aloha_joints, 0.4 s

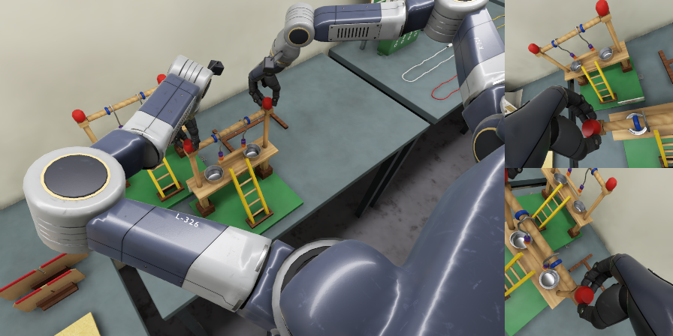R joints 27 101 -101 75 94 -61 26, 583 -101 366, -22 -9 -97, 90 37 -24, 22, tips 14 28 124, 24 67 125, 6 64 125, -10 42 57, -22 42 52. L joints 30 104 -104 80 84 -72 75, 576 150 366, -22 -9 -97, -90 -37 23, 23, tips 16 -29 124, 24 -65 125, 6 -68 125, -10 -42 57, -22 -42 51. Torso joints 816. Base. Camera 75 316 951, 48 -34 -81, -59 -81 -1
[0.518, 1.823, -1.809, 1.398, 1.462, -1.256, 1.312, 0.23, 0.016, -0.029, 0.124, 0.024, -0.065, 0.125, 0.006, -0.068, 0.125, -0.010, -0.042, 0.057, -0.022, -0.042, 0.051, 0.477, 1.767, -1.762, 1.300, 1.635, -1.071, 0.452, 0.23, 0.014, 0.028, 0.124, 0.024, 0.067, 0.125, 0.006, 0.064, 0.125, -0.010, 0.042, 0.057, -0.022, 0.042, 0.052, 0.816, 0.000, 0.000, 0.000]

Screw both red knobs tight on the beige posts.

[0.560, 1.795, -1.775, 1.407, 1.468, -1.192, 1.070, 0.07, 0.016, -0.053, 0.116, 0.022, -0.054, 0.122, 0.006, -0.057, 0.121, -0.011, -0.042, 0.056, -0.021, -0.041, 0.052, 0.452, 1.805, -1.810, 1.327, 1.583, -1.085, 0.741, 0.07, 0.019, 0.058, 0.113, 0.022, 0.052, 0.120, 0.006, 0.050, 0.119, -0.010, 0.043, 0.056, -0.021, 0.042, 0.052, 0.817, 0.000, 0.000, 0.000]
